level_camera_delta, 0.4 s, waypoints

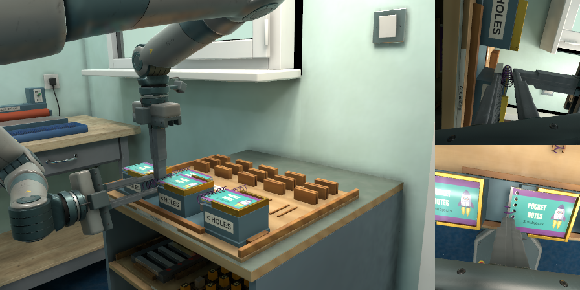R -143 264 867, 1 100 0, 69 0 -73, 0. L -167 285 841, 72 0 69, -22 -95 23, 20. Base. Camera 360, -1 23 97, 100 3 0

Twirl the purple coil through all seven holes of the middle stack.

R499501500499500501500 L499499500503500503499 B500500500
